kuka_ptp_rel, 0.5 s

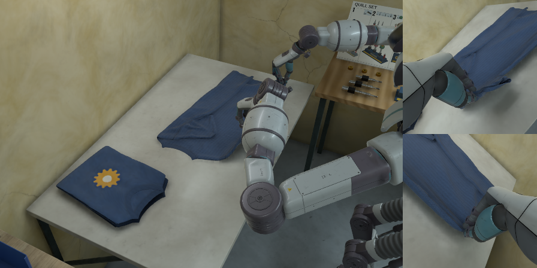R joints 52 76 -30 110 68 -60 15, 648 -463 858, -12 -3 -99, 97 23 -12, 0, tips 20 47 154, 31 61 155, 6 61 154. L joints 95 43 -70 125 49 -83 56, 637 39 945, -5 1 -100, -94 35 5, 0, tips 22 -47 154, 31 -67 155, 6 -63 155. Torso joints 421. Base. Camera 253 1228 1989, 34 -67 -66, -90 -44 -1

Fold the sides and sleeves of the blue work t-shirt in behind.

R: PTP_REL {A1 3.97, A2 -3.12, A3 -0.76, A4 -2.29, A5 -0.95, A6 -7.03, A7 1.53}
L: PTP_REL {A1 2.94, A2 -3.44, A3 0.42, A4 -6.24, A5 2.84, A6 -3.14, A7 1.04}
